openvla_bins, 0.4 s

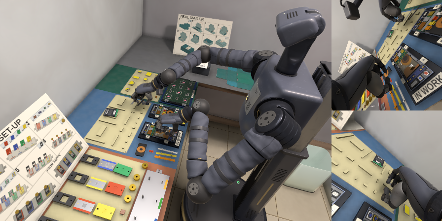R -132 -35 1165, -21 73 65, -96 -26 -2, 4, tips 18 33 106, 18 61 108, 6 43 74, -10 40 66, -21 39 60. L -13 108 1000, -32 86 40, 90 41 -15, 6, tips 17 -32 106, 18 -62 108, 7 -44 75, -10 -40 66, -21 -39 59. Base. Camera 790, 10 -76 -65

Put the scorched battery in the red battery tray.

123 113 143 125 150 149 11 128 128 128 128 128 128 128 128 128 128 128 128 128 128 128 137 122 139 115 103 120 15 128 128 128 128 128 128 128 128 128 128 128 128 128 128 128 128 128 128
